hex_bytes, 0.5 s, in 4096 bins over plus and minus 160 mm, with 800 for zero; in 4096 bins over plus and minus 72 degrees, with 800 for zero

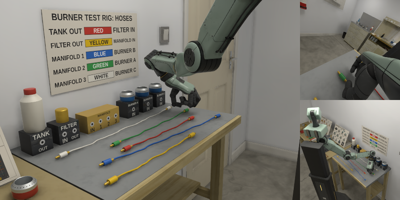R 153 356 1209, 6 99 15, 96 -2 -29, 17, tips 22 31 129, 23 81 131, 8 53 90, -13 48 80. Base. Camera 383, -1 25 97, 100 2 0

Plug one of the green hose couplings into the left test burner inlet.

8877E38B67EF7FF85EDD680280E7F9800800800800800800800800800800800800
